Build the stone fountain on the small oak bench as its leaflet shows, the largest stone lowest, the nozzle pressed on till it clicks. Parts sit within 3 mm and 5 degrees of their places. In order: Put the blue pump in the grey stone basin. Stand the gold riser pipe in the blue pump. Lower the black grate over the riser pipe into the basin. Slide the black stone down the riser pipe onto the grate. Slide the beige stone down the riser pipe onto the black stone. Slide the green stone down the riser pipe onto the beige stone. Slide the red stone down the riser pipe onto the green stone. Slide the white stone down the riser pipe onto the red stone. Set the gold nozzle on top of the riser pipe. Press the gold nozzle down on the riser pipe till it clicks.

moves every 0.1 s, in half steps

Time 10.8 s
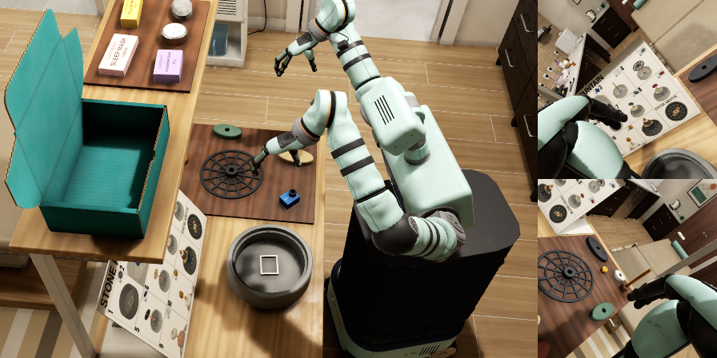C551 R531769563500600500402500480081t513490603i518589604m503590605e563771625 L517757467500600500598500520081t513510603i518411604m503410605e579753421

R504496499 L504498499
R506490500 L506490500e503492503
R508474500500500503500e510476501 L508472500500500503500e516472504
R511456500e520456503 L511456500e524450507
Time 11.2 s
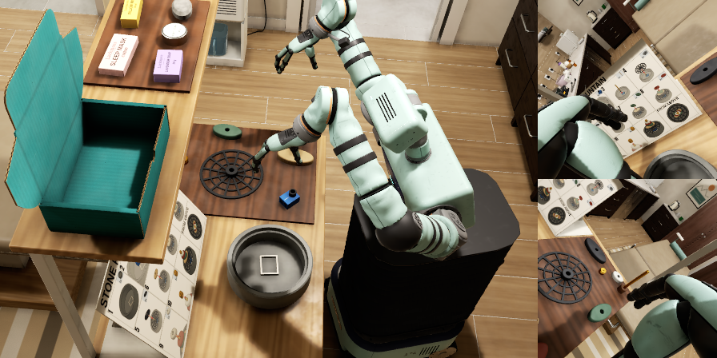C551 R532765563499600500402499480081t513490603i518589604m503590605e564769625 L518754467499600500598501520081t513510603i518411604m503410605e581750422

R513446499e521446502 L514444500e524442510
R508442500e517444500 L508442500e517444514
R501450499e514448500 L501452499e511452511
R497460497e513454501 L497460497e510456507
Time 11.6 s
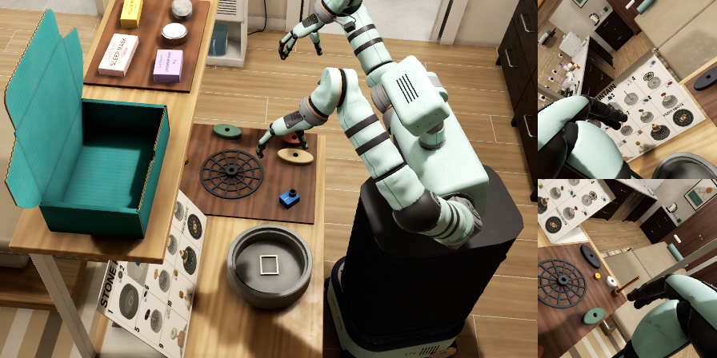C551 R533754563499600500402499480081t513490603i518589604m503590605e569756625 L519742467499600500598501520081t513510603i518411604m503410605e586737424

R497462497e513456501 L497464497e508458506
R500460497e513454501 L499462499e507460507
R501460499e513456501 L500462497e504460507
R501464499500500500500e510458501 L500466497500500500500e503462506
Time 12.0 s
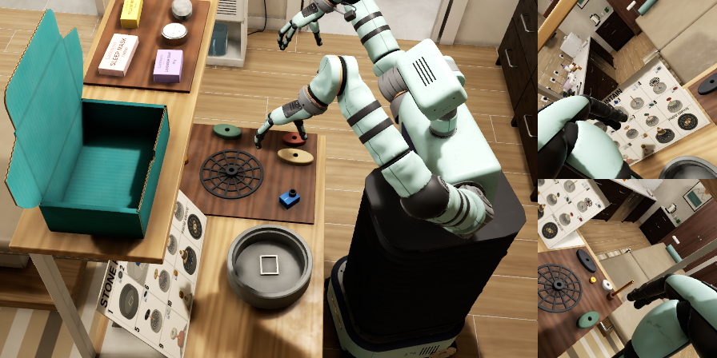C551 R532746563499600500402499480081t513490603i518589604m503590605e572746626 L519734467499600500598501520081t513510603i518411604m503410605e589727426

R499474499e510460504 L497476497e501466501
R494488497e506476503 L494492497e497482500
R497498497500500500500 L497500497501500499500
hold
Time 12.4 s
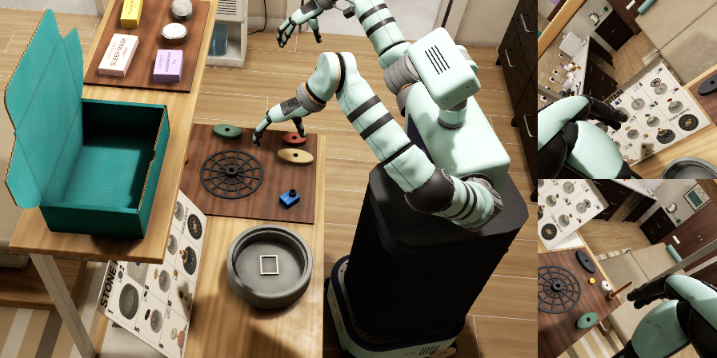C551 R532744563500600500402500480081t513490603i518589604m503590605e574741627 L517733467501600500598499520081t513510603i518411604m503410605e589723426

L501496499
R504494499500500500500
hold
hold
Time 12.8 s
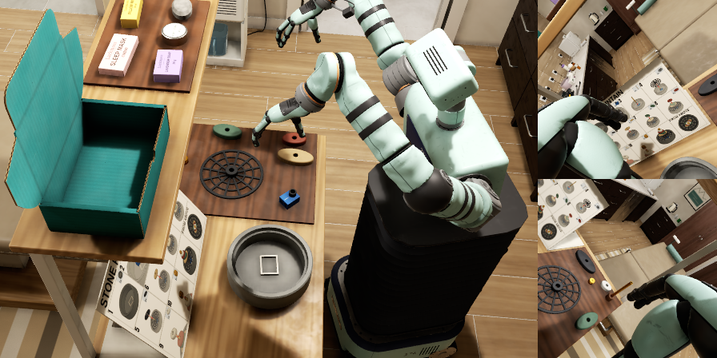C551 R531744563500600500402500480081t513490603i518589604m503590605e574741627 L517733467500600500598500520081t513510603i518411604m503410605e589723426

Ri501500500
Ri502500500m501500500
R501496499m502500500 L501496499
hold
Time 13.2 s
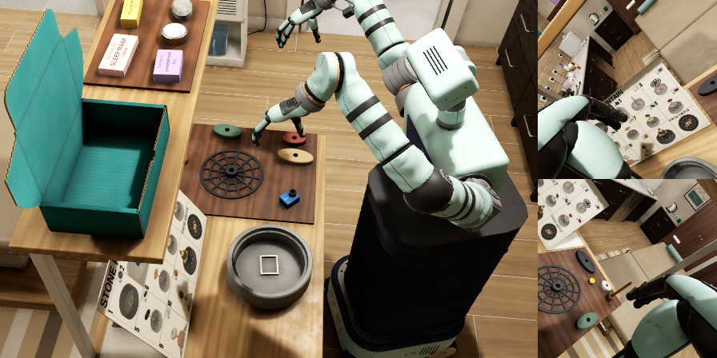C551 R531744563500600500402500480081t513490603i520589604m505590605e574741627 L517733467500600500598499520081t513510603i518411604m503410605e589723426

hold
hold
hold
R506510489500488500500t500501500i500496501m500498500 L516504485499506501500
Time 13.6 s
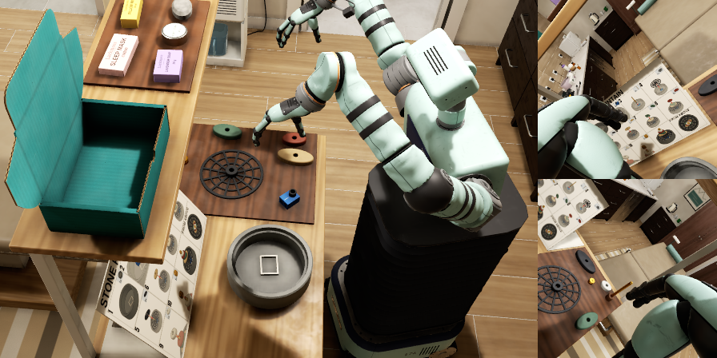C551 R532744562500600500402500478081t513490603i520589604m505590605e574741627 L518733467500600500598500520081t513510603i518411604m503410605e589723426

R509524480500476500500t500507501i500490501m500493500 L530512468499514501500
R509528472500470500500t500511501i500486501m500488500 L550520448500522500500
R507530465500466500500t500515501i500488500m500488500 L563528432501530499500
R507532462500464500500t500513500i500490500m500488500 L567530425501534499500
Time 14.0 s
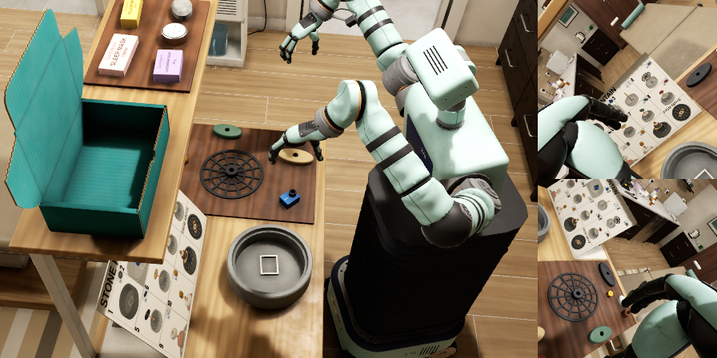C551 R533752556500600500410500456061t513502605i520574605m505578605e573744628 L528739455499600500600501501081t513510603i518411604m503410605e597728410

R506530463499464501500t500505500i500496500m500495500 L568530424500534497500
R506530466499464501500t500505500i500497500m500495500 L570532425499534499500
R504532467500466500500t500504500m500499500 L570532428499534499500
R506534469499466499500t500515499i500494500m500494499 L570532428500534497500
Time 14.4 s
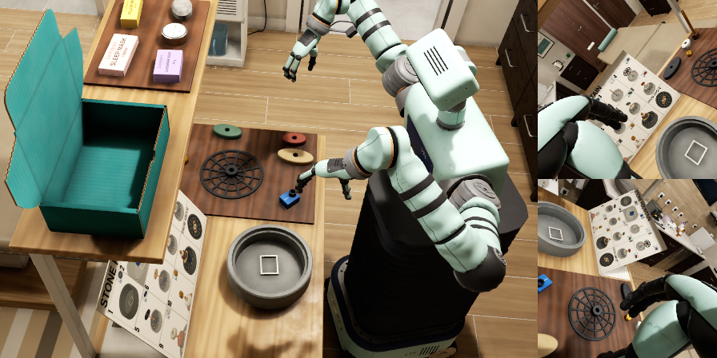C551 R533759548500600500425500434050t513509605i520570605m505572605e570747628 L543746439499600499597501476081t513510603i518411604m503410605e612740394

R506534469499464499500t500502500i500499500m500499500 L568532427500534497500
R506532472500464500500t501512499i500493500m500492499 L568532427500534497500
R506534475500466500500t500494500i500502500m500500501 L568532427500534497500
R507534476500466500500 L567530428500534497500
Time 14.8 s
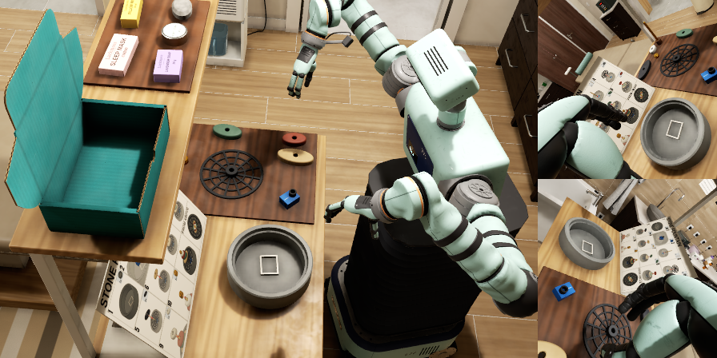C551 R534768542500600500446500416039t513515604i520567606m505568605e567751627 L558754423499600499588501452081t513510603i518411604m503410605e632749386

R509534477500466500500 L563528432500532497500
R507530482499468499500m500501500 L548522449500524500500
R506526486499474499500 L534516466500516500500
R503514494500486500500 L517506483
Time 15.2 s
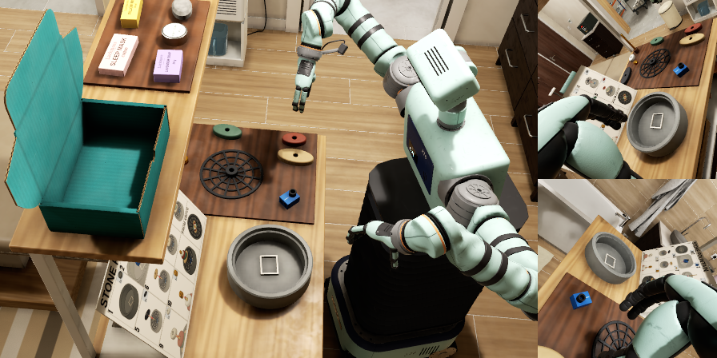C551 R536774538500600500465500406047t513509604i520569606m505569606e563755626 L567759413499600500579501439081t513510603i518411604m503410605e646753386

L506500494500502497500
R503498503
L503496503
B500501500
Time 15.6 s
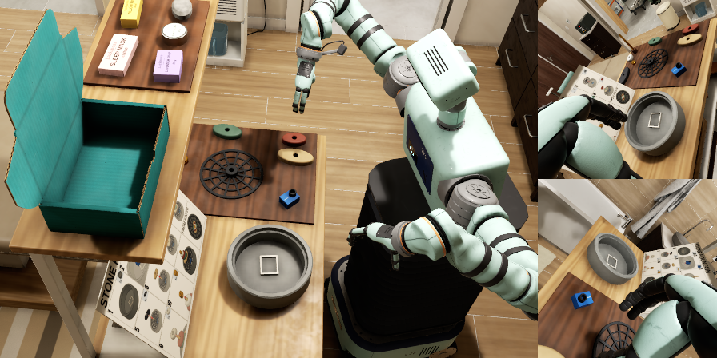C551 R536775538500600500466500406047t513509604i520569606m505569606e563755626 L568759413500600500579500438081t513510603i518411604m503410605e646753386

B504506495
B511515487
B518526479
B524536472
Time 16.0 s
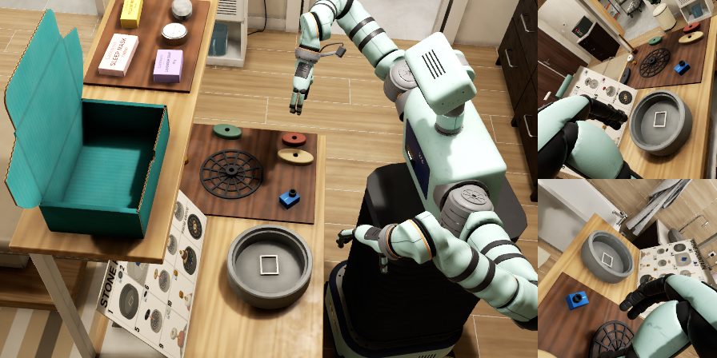C551 R533775535500600500461500408047t513509604i520569606m505569606e563755622 L559759409500600499576500435081t513510603i518411604m503410605e638753379

B529544466
B533549462
B535551460
B535550461
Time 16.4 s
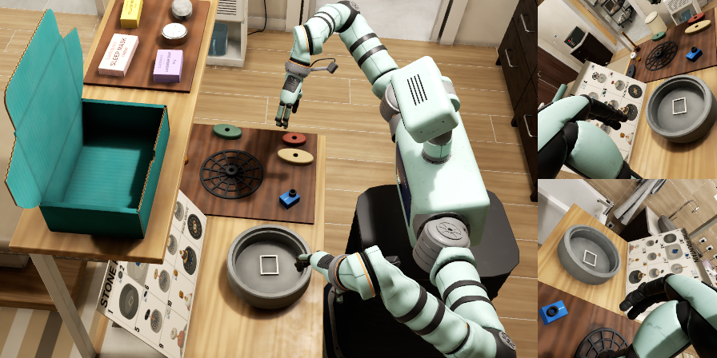C551 R525774522500600500451500413047t513509604i520569606m505569606e566755607 L536760393500600500568500426081t513510603i518411604m503410605e612753358

B532547463
B529542467
B523535473
B517525480
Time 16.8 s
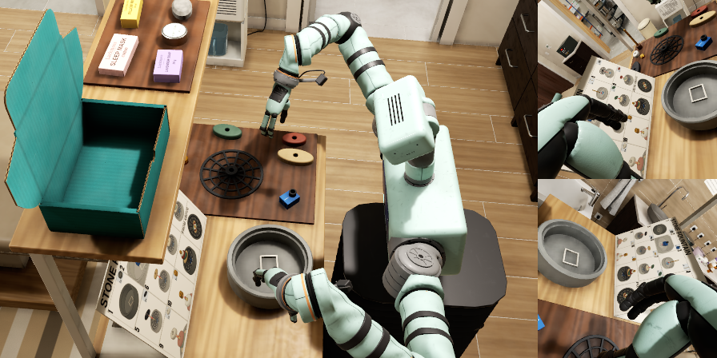C551 R517775514501600501443501418047t513509604i520569606m505569606e567755594 L516760385500600500560500420081t513510603i518411604m503410605e588753341

B509514489
hold
hold
hold
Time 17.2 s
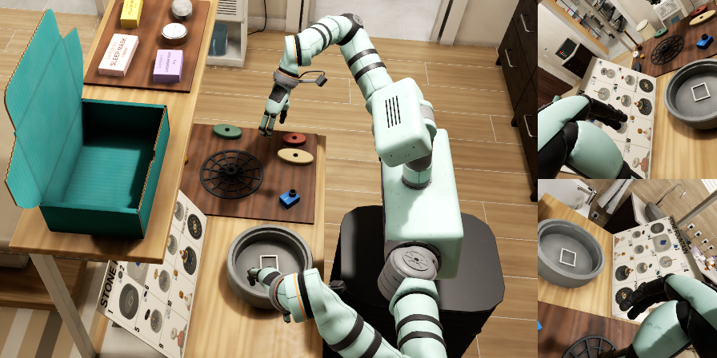C551 R517774514500600500442500419047t513509604i520569606m505569606e567755592 L515759385499600500559500420081t513510603i518411604m503410605e583753338

hold
hold
hold
hold
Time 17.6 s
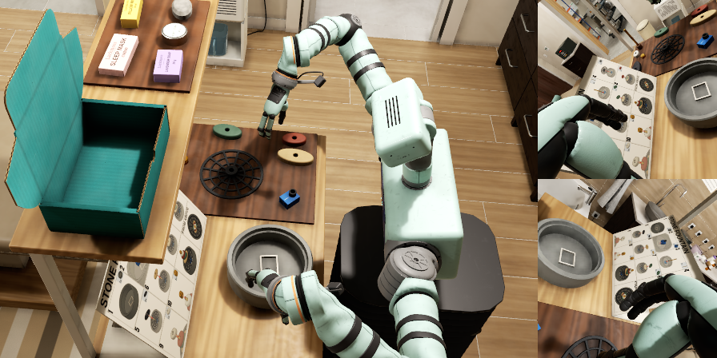C551 R516775514500600500442501419047t513509604i520569606m505569606e566755591 L514760384500600500560500420081t513510603i518411604m503410605e583753338

hold
R504512496500488500500
R501528490500474500500
R497536486500468500500
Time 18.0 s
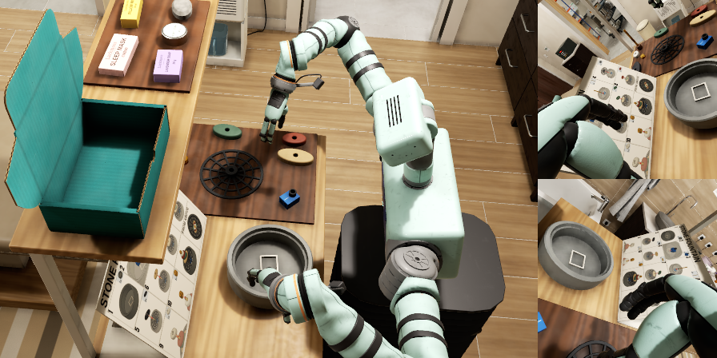C551 R517779512500600500453500412047t513509604i520569606m505569606e564757591 L514759385500600500560500420081t513510603i518411604m503410605e583753338

R496538482500466500500
R497540483499464501500
R501540484499464501500
R503540486500464500500
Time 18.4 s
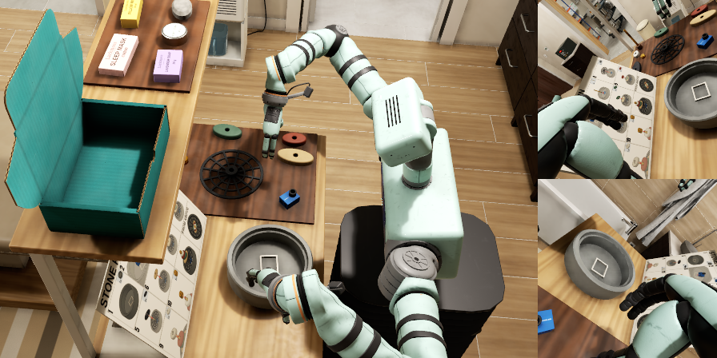C551 R516788508500600500478500402047t513509604i520569606m505569606e558764590 L514759385500600500560500420081t513510603i518411604m503410605e583753338

R504540487500464500500
R507540487500464500500
R509538486500464500500
R511538489500464500500
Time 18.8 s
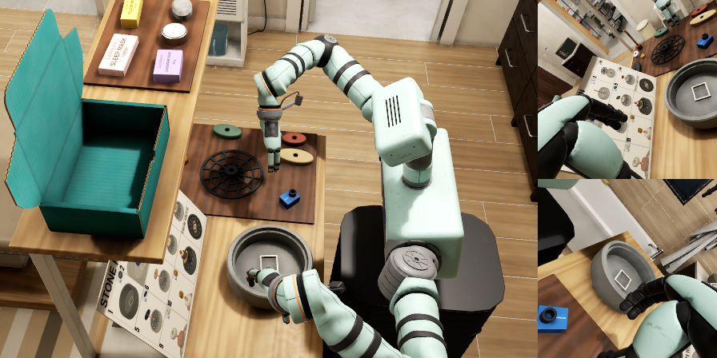C551 R517798505500600500506500400047t513509604i520569606m505569606e552771587 L514759385500600500560500420081t513510603i518411604m503410605e583753338

R514538492500464500500
R517540492500464500500
R520540492500464500500
R520538492500464500500
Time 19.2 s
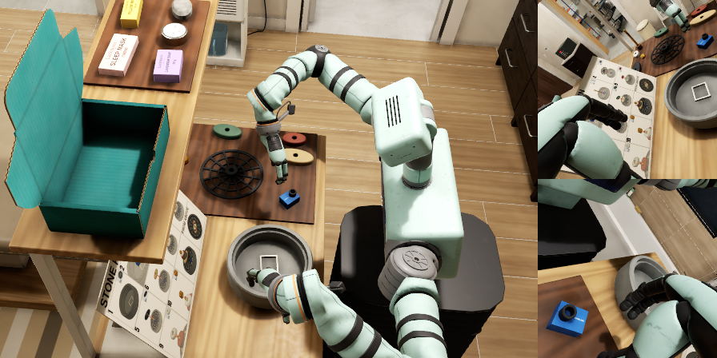C551 R520807503500600500533500406047t513509604i520569606m505569606e548778585 L514759385500600500560500420081t513510603i518411604m503410605e583753338

R523536492500464500500
R524532487500464500500
R524530482500464500500
R521524479500468500500
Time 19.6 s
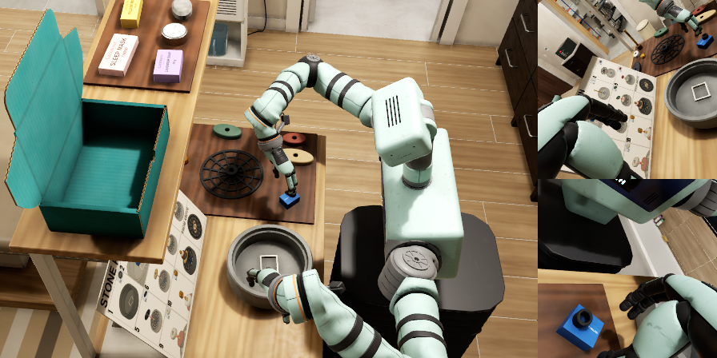C551 R525815500500600500558500418047t513509604i520569606m505569606e544784581 L514759385500600500560500420081t513510603i518411604m503410605e583753338

R518518479500474500500
R513508487500484500500
R506500497
hold
hold
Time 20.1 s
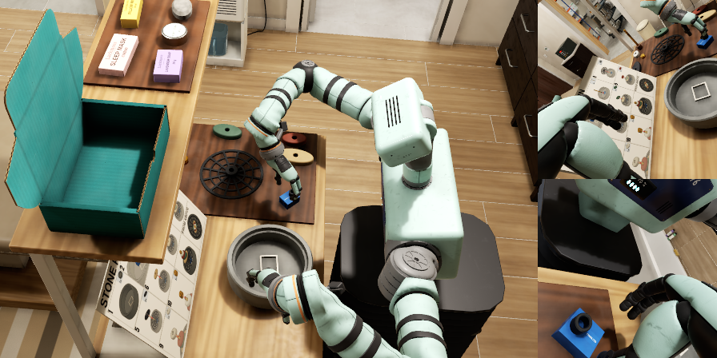C551 R527817498500600500565500424047t513509604i520569606m505569606e540786577 L514759385500600500560500420081t513510603i518411604m503410605e583753338

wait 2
R504496501
hold
R501496501
hold
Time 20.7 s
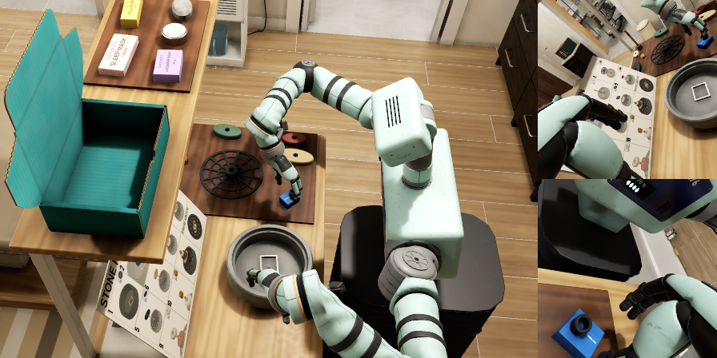C551 R527816498500600500565500424047t513509604i520569606m505569606e541786577 L514759385500600500560500420081t513510603i518411604m503410605e583753338

hold
R510518507
R517538514
R515544516500500503500
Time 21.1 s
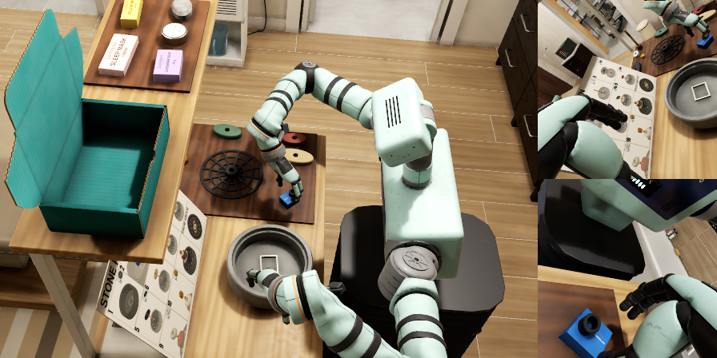C551 R528821499500600500565500424047t513509604i520569606m505569606e542788579 L514759385500600500560500420081t513510603i518411604m503410605e583753338

R511542511
R507536507
R504528501
R503516500
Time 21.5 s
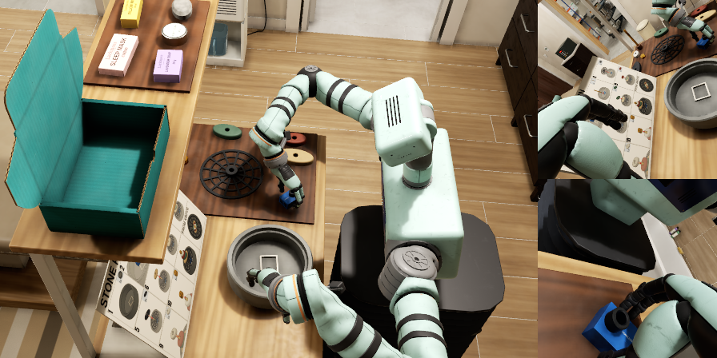C551 R530829500499600500565500424047t513509604i520569606m505569606e545794580 L514759385500600500560500420081t513510603i518411604m503410605e583753338

hold
hold
Rt500504500i500498500m500497500
Rt500506500i500496500m500495500
Ri500496500m500495500
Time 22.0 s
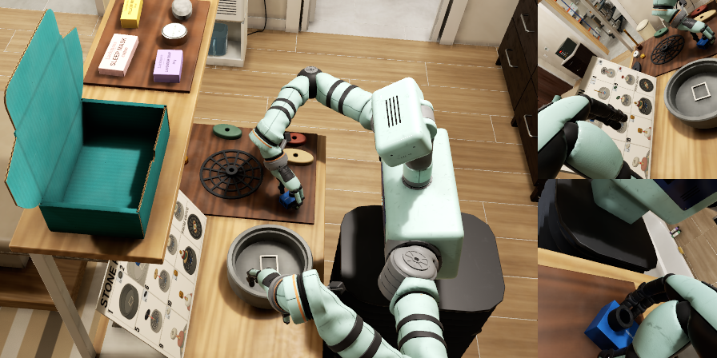C551 R530830500499600500565501424043t513512604i520568606m505567606e545794580 L514759385500600500560500420081t513510603i518411604m503410605e583753338

Rt500505500i500495500m500495500
Rt500504500i500495500m500494500
Ri500495500m500494500
Rt500499500i500494500m500497500
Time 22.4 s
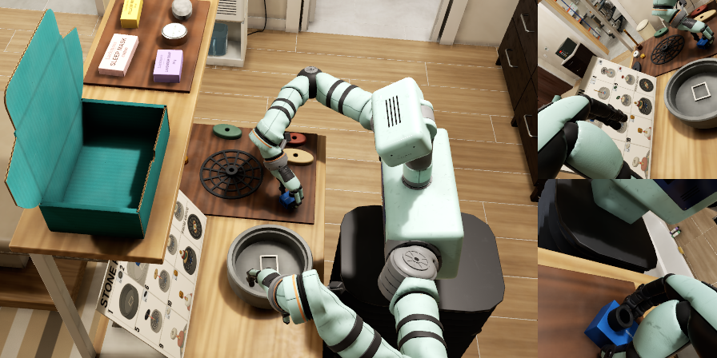C551 R530830500499600500565500424034t513516604i520562606m505562606e545794580 L514759385500600500560500420081t513510603i518411604m503410605e583753338

Ri500499500
Rt500505499i500498499m500497498
Rt501512498i500497499m500495498
R501494501t501515498i500495499m500494498
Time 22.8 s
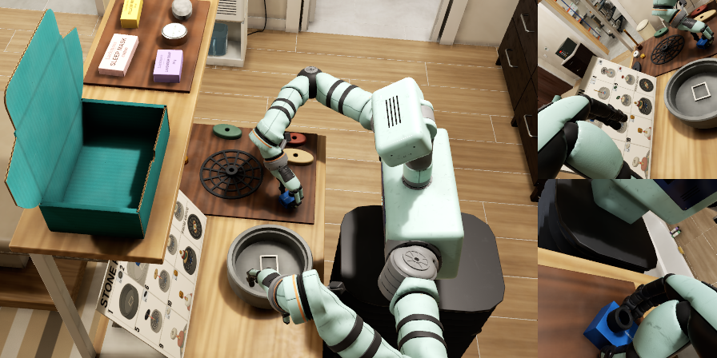C551 R530830500499600500565501424033t513515604i520561605m505560605e545794580 L514759385500600500560500420081t513510603i518411604m503410605e583753338

R501474501
R503450500i499494499
R503424497500504500500m500493498
R500410492500512500500
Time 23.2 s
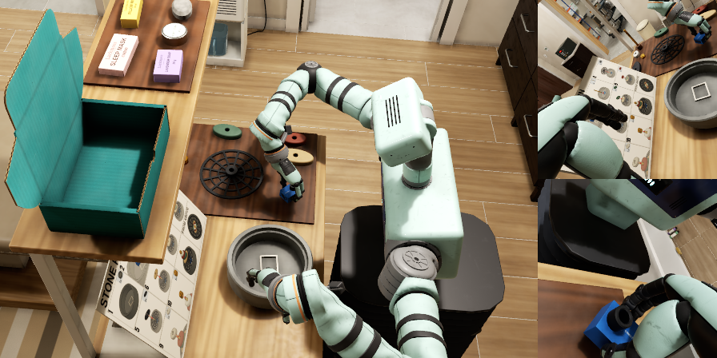C551 R530820500499600500564501423031t513517605i520561605m505561605e544788580 L514759385500600500560500420081t513510603i518411604m503410605e583753338

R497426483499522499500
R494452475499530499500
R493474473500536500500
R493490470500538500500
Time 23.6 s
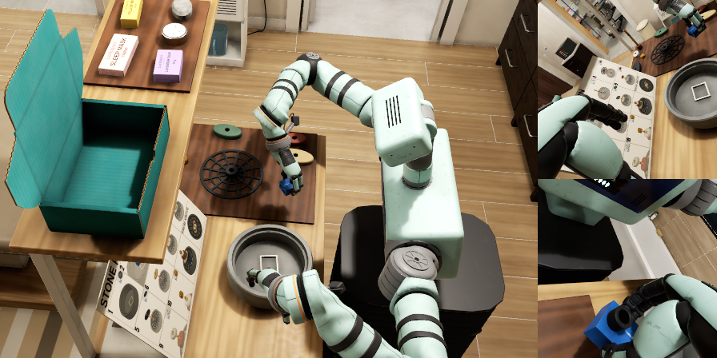C551 R528809495500600500547501411031t513517605i520561605m506561605e542780579 L514759385500600500560500420081t513510603i518411604m503410605e583753338

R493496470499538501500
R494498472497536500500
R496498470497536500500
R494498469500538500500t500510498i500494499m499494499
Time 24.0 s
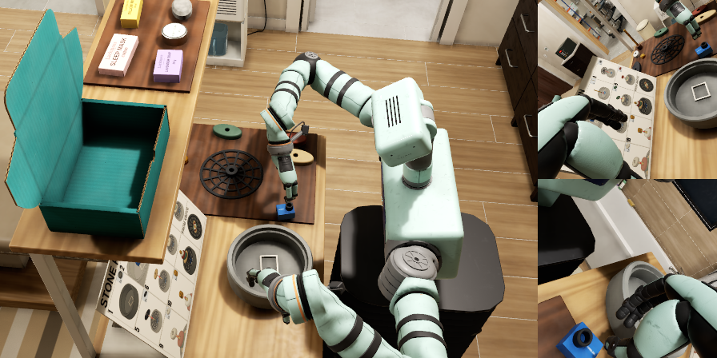C551 R527809488500600500520500402016t514526603i519556604m505555604e541779578 L514759385500600500560500420081t513510603i518411604m503410605e583753338

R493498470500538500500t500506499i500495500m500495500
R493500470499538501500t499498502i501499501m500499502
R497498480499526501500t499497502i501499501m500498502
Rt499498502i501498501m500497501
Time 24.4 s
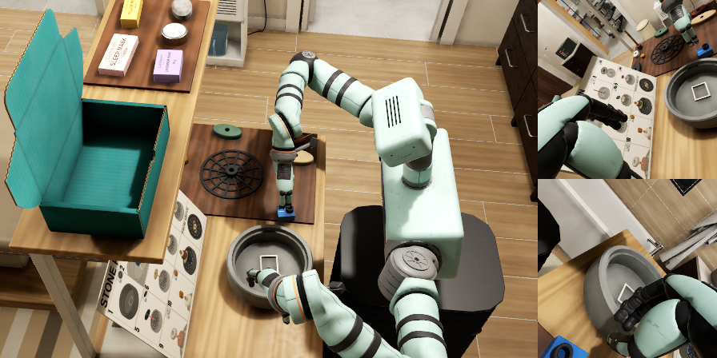C551 R525809482500600500494500400012t513528604i520553605m505552605e539776575 L514759385500600500560500420081t513510603i518411604m503410605e583753338

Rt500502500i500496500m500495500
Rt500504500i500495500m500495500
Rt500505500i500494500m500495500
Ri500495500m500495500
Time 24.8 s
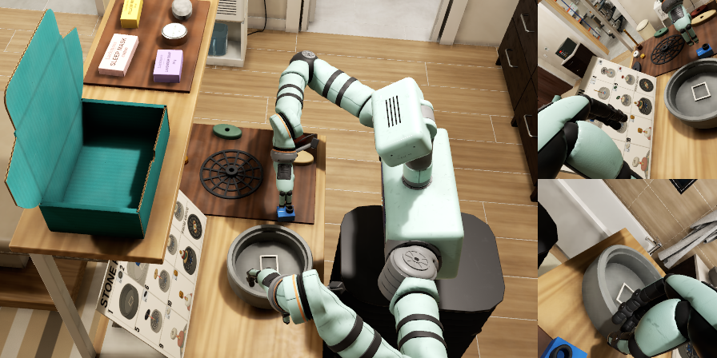C551 R525809482500600500494500400004t513530604i520548606m505546605e539776576 L514759385500600500560500420081t513510603i518411604m503410605e583753338

Rt500504500i500494500m500495500
R499504507500494500500t500493500i500507500m500509500
R493518518500484500500t500487500i500515500m500516500
R490528527500478500500t500482500i501519500m500518500
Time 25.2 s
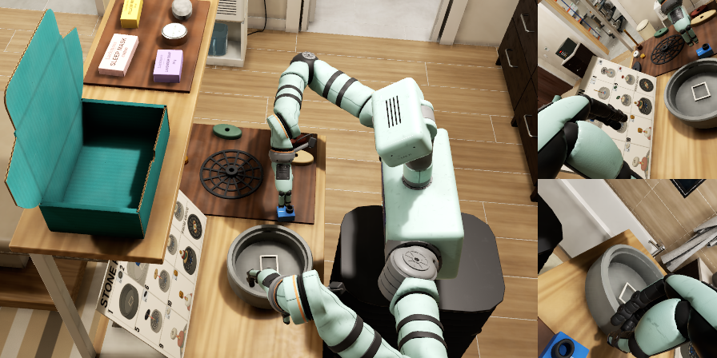C551 R524811483500600500500500400010t513528605i520550606m505550605e539778576 L514759384500600500560500420081t513510603i518411604m503410605e583753338

R489532528500476500500t500481500i500519500m500519500
R491526520500482500500
hold
R503500503
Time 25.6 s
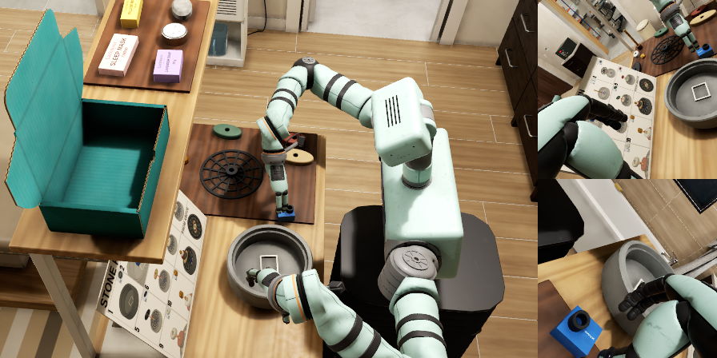C551 R522817487500600500512500401046t513510605i520568606m505569606e541783578 L514759385500600500560500420081t513510603i518411604m503410605e583753338

hold
hold
R510510501
R517522503
